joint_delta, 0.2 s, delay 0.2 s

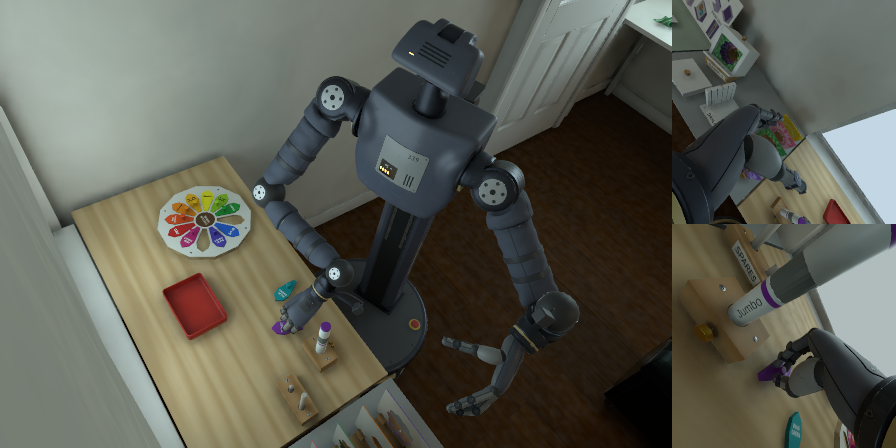R joints 35 17 -82 98 -7 -97 74, 446 -52 26, 6 -32 -95, 100 -4 8, 8, tips 15 33 124, 24 56 126, 7 55 125, -10 41 63, -21 39 57. L joints 23 49 20 118 67 -90 89, 520 349 447, 42 -79 -45, -73 -59 35, 96, tips 15 12 123, 21 -106 124, 4 -106 125, -13 -107 122, -28 -104 102. Torso joints 748. Base. Camera 992 291 1317, -56 -28 -78, -57 81 12

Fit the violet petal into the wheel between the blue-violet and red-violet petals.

R515511502540516472489492t500504499i500499500m500499500r500500500l500500500 L501500500500500500500500
